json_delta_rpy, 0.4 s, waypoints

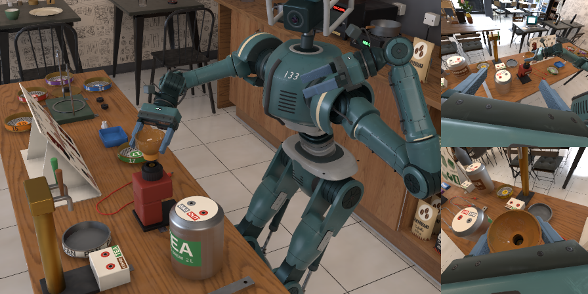R 554 7 258, 62 53 -58, 64 -77 -1, 82. L 265 314 499, 77 -48 -42, -56 -82 -10, 110. Base. Camera 961 1170 934, -42 -77 -49, -88 47 1

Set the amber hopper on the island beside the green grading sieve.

{"right": {"position": {"x": 0.1, "y": 0.2, "z": 4.6}, "rotation": {"roll": 0.0, "pitch": 0.0, "yaw": 0.1}, "grip": 0.67}, "left": {"position": {"x": 0.2, "y": -0.1, "z": -0.2}}, "base": {"forward": 0.0, "left": -0.1, "turn_left": 0.0}}
